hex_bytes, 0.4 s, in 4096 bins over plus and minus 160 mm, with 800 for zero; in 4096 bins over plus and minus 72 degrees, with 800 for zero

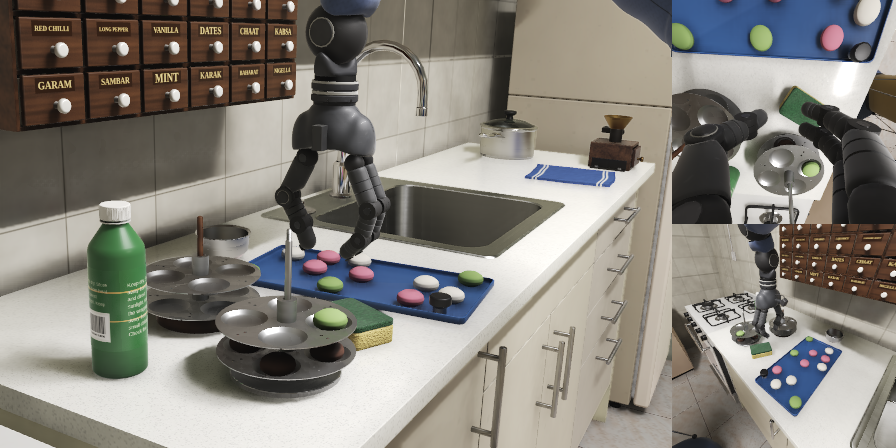R 3 277 985, 1 100 -1, 91 -1 -41, 43, tips 0 -33 176, 15 32 178, -15 32 178. Camera 1307, 1 25 97, 100 -4 0

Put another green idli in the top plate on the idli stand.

BCA6709DF8027FA696B83800800800800800800800800800
